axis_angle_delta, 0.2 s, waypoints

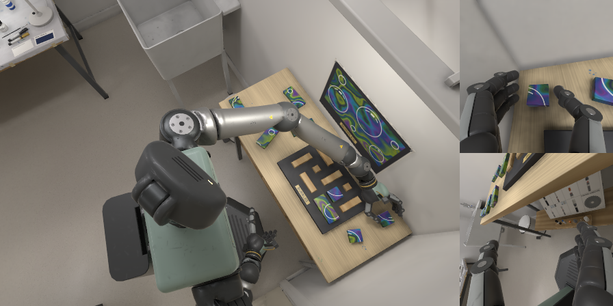R 240 -19 -2, 44 72 -53, 33 -68 -66, 126, tips 0 -75 145, 23 74 147, 0 74 147, -23 74 147. L 707 -129 68, 31 -80 -51, -94 -17 -29, 58, tips 0 39 145, 23 -37 147, 0 -37 146, -23 -37 146. Base. Camera 184 -127 1221, 1 34 -94, 96 -27 -9

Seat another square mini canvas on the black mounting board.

right position: 0.0 0.0 0.0; rotation: -0.95 -0.07 0.31 0.1
left position: 0.8 -1.3 -0.6; rotation: -0.27 -0.38 0.88 1.0; gripper: 5.8; thumb: 0.0 0.0 0.0; index: 0.0 0.0 0.0; middle: 0.0 0.0 0.0; ring: 0.0 0.0 0.0
base: 0.0 0.0 0.0
